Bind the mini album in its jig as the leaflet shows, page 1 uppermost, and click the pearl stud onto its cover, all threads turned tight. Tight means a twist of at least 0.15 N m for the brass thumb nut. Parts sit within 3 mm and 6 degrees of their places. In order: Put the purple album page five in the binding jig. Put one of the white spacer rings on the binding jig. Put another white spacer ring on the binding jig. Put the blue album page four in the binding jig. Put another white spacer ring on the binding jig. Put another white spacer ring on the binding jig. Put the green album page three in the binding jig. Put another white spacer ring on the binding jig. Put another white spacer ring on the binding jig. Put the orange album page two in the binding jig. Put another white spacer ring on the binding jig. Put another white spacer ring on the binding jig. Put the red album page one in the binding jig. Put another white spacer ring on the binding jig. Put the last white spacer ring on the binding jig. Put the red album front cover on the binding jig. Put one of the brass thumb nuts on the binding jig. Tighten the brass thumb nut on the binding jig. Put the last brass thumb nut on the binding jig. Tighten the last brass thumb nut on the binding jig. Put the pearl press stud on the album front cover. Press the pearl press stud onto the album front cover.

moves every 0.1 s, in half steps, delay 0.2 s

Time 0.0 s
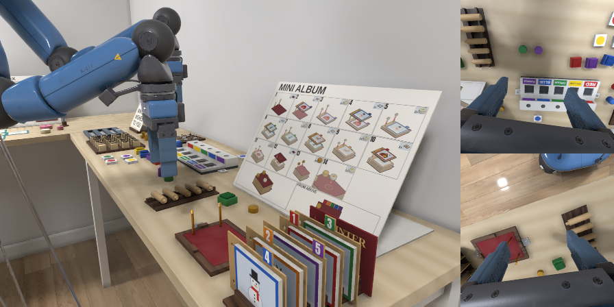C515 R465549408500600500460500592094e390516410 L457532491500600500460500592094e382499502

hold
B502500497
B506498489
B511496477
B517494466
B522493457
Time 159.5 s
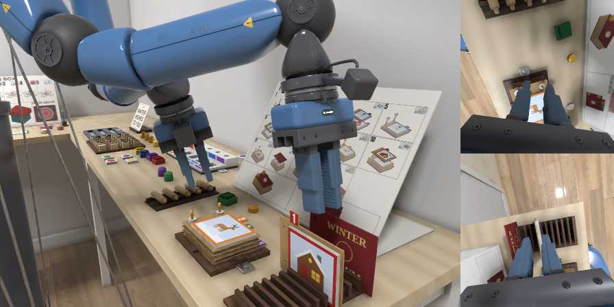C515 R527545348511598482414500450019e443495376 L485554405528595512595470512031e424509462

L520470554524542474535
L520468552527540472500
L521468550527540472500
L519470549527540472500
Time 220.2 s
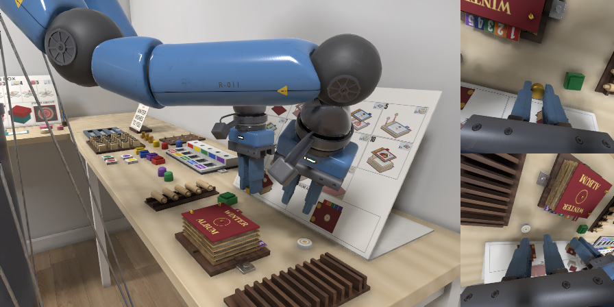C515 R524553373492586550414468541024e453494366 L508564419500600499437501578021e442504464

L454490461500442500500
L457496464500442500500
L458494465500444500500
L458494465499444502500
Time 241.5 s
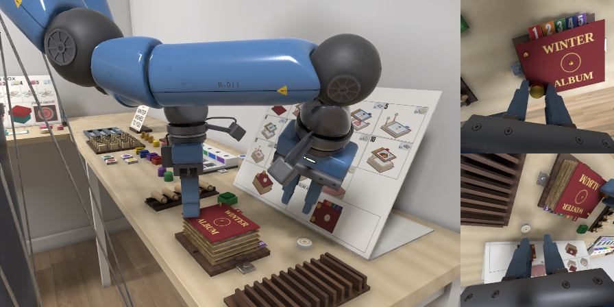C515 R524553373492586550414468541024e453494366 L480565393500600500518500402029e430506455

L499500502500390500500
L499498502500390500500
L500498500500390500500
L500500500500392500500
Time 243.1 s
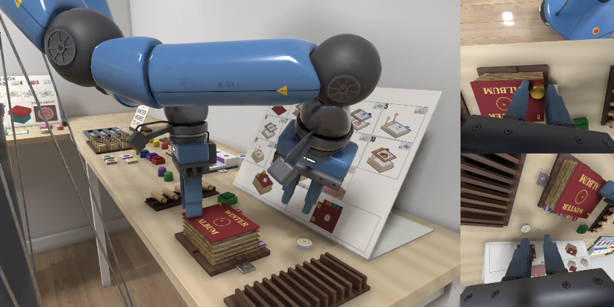C515 R524553373492586550414468541024e453494366 L480565393500600500460500591029e430506454

L500500500500392500500
L500500500500392500500
L500498500500390500500
L497498501500390500500
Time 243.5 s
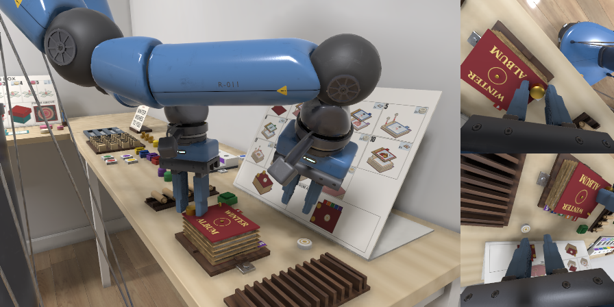C515 R524553373492586550414468541024e453494366 L480565393500600500405500531029e430505454

L498498499500398500483
L500500500500438500500
L500500500500478500500
hold
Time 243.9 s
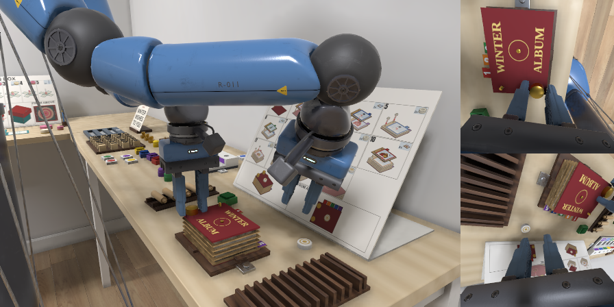C515 R524553373492586550414468541024e453494366 L480565392500600500410500456029e430505454

L499500502500508500500
L499500502500548500500
L500502500500588500500
L500502500500606500500
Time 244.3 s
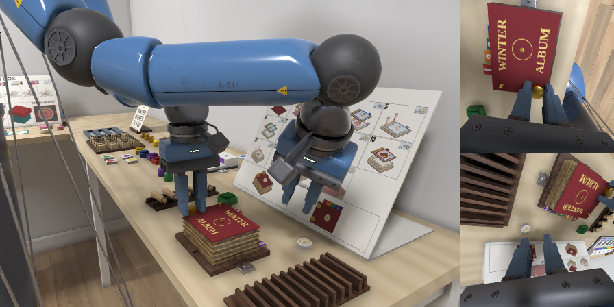C515 R524553373492586550414468541024e453494366 L480565393500600500409500459022e430505454

L500502500500610500500
L500502500500610500500
L500502500500610500500
L500502500500610500500
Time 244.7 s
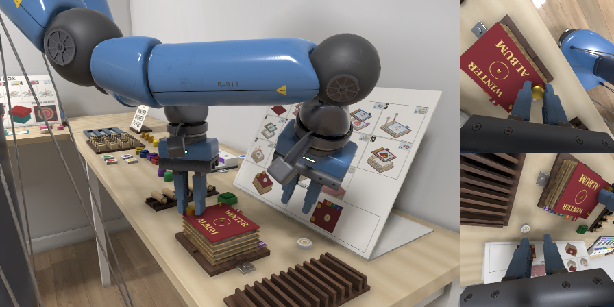C515 R524553373492586550414468541024e453494366 L480565393500600500407500537022e430505454

L500502500500610500500
L500502500500610500500
L500502500500610500500
L500502500500610500500
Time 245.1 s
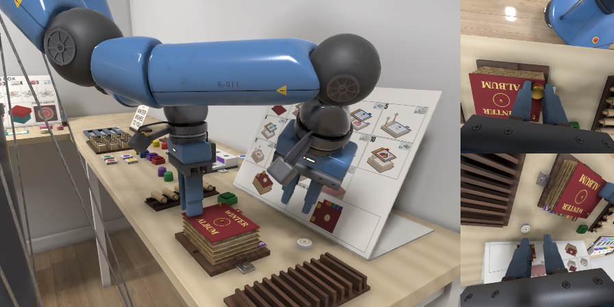C515 R524553373492586550414468541024e453494366 L480565393500600500466500594022e430505454

L500502500500610500500
L500502500500610500500
L500502500500610500500
L501502498500610500500
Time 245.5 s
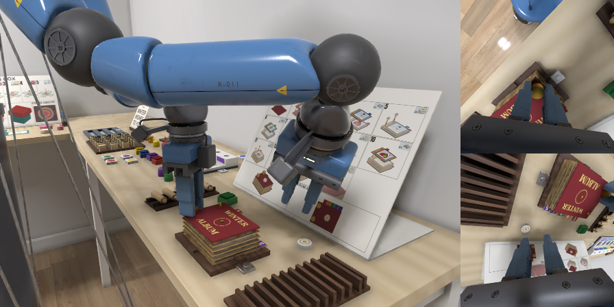C515 R524553373492586550414468541024e453494366 L480565393500600500548500588022e430506455

L501502498500610500500
L500502500500610500500
L500502500500610500500
L500502500500610500500
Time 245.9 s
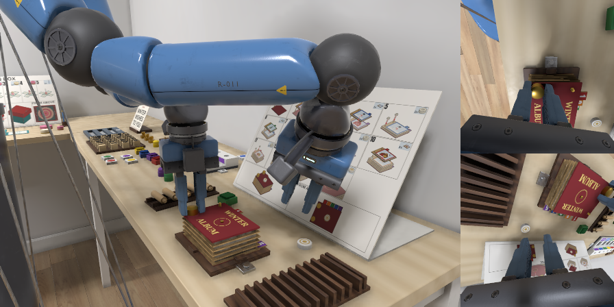C515 R524553373492586550414468541024e453494366 L480565393500600500597500523022e430506455

L500502500500610500500
L498502499500610500500
L498502499500610500500
L498502499500610500500
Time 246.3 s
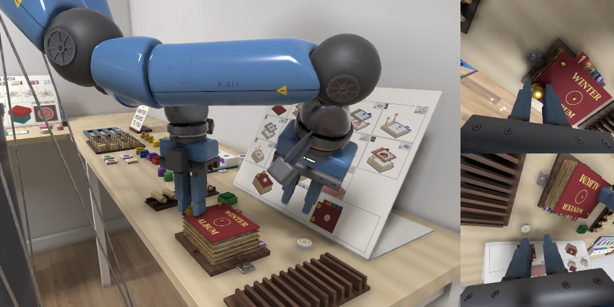C515 R524553373492586550414468541024e453494366 L480565393500600500582500443022e430506455

L498502499500610500500
L498502499500610500500
L498502499500610500500
L500502500500610500500
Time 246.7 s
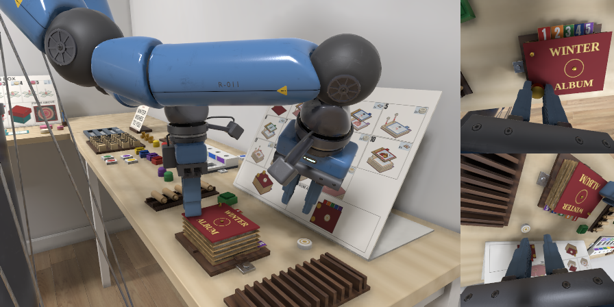C515 R524553373492586550414468541024e453494366 L480565393500600500512500401022e430506455

L500502500500602500500
L500502500500562500500
L499502502500522500500
hold
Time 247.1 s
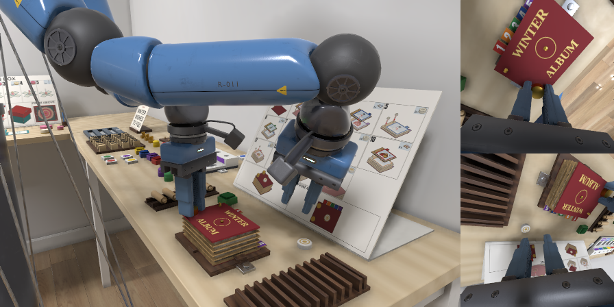C515 R524553373492586550414468541024e453494366 L480565393500600500439500420022e430505454

hold
L499502502500498500510
L499502502500498500507
hold
L500500500
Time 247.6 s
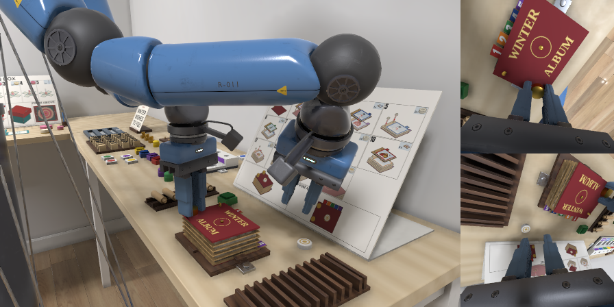C515 R524553373492586550414468541024e453494366 L480565393500600500436500423022e430505454

L501498498500492500500
L498498499500456500500
L498498499500416500500
L500500500501398498500
